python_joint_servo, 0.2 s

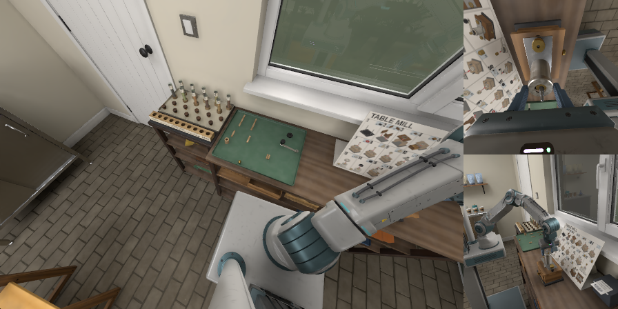R joints 39 53 -33 72 37 88 15, 403 -434 183, 3 45 -89, -100 4 -1, 52. Torso joints 540. Base. Camera -14 173 755, 47 18 -87, 35 -94 0
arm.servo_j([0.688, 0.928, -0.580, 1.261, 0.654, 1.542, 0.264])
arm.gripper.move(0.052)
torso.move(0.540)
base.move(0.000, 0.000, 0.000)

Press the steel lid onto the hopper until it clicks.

arm.servo_j([0.689, 0.924, -0.579, 1.271, 0.653, 1.541, 0.259])
arm.gripper.move(0.042)
